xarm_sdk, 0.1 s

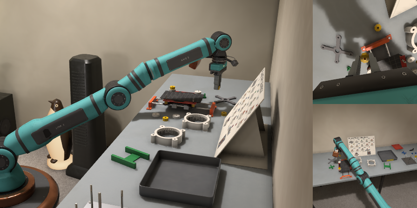R 1092 -29 117, 0 0 -100, -66 -75 0, 24. Base. Camera 358 -1676 687, 23 91 -35, 97 -24 2
arm.set_servo_cartesian([1092.1, -29.2, 116.8, -180.0, 0.1, -41.5])
arm.set_gripper_position(188)
base.move(0.0, 0.0, 0.0)

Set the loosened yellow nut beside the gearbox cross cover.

arm.set_servo_cartesian([1092.4, -29.0, 116.7, -180.1, 0.2, -41.5])
arm.set_gripper_position(143)
